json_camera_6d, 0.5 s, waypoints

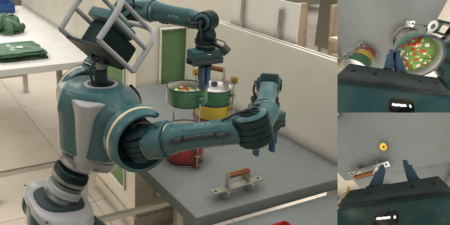R 289 113 1583, -1 93 36, 87 -17 46, 50. L 114 -89 1694, -2 94 35, -88 15 -45, 5. Base. Camera 1584, 3 -94 -35
{"right": {"position": [0.289, 0.113, 1.583], "rotation": [-0.489, -0.314, 0.814, 0.872, -0.167, 0.460], "gripper": 0.050}, "left": {"position": [0.114, -0.089, 1.694], "rotation": [0.479, 0.315, -0.819, -0.878, 0.153, -0.455], "gripper": 0.005}, "base": [0.000, 0.000, 0.000]}

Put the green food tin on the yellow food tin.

{"right": {"position": [0.289, 0.113, 1.583], "rotation": [-0.489, -0.314, 0.814, 0.872, -0.167, 0.460], "gripper": 0.050}, "left": {"position": [0.113, -0.055, 1.706], "rotation": [0.467, 0.317, -0.826, -0.883, 0.122, -0.453], "gripper": 0.000}, "base": [0.000, 0.000, 0.000]}
